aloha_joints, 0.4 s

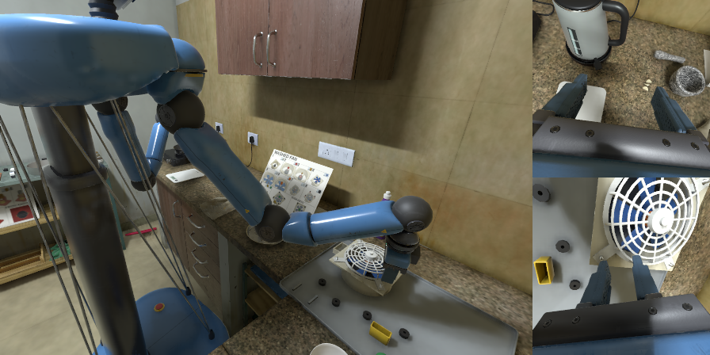R joints 70 37 77 18 -112 14, 330 -718 848, 28 8 -96, 93 22 29, 33. L joints 28 10 134 27 -104 158, 513 339 957, 70 -12 -71, -16 -99 0, 94. Torso joints 567. Base. Camera -283 -775 1326, 73 57 -39, 63 -78 3
[0.495, 0.170, 2.344, 0.466, -1.816, 2.764, 1.00, 1.223, 0.650, 1.346, 0.315, -1.960, 0.242, 0.36, 0.567, 0.000, 0.000, 0.000]

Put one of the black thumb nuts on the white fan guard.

[0.494, 0.170, 2.344, 0.465, -1.816, 2.764, 1.00, 1.247, 0.706, 1.217, 0.171, -1.907, -0.648, 0.36, 0.567, 0.000, 0.000, 0.000]
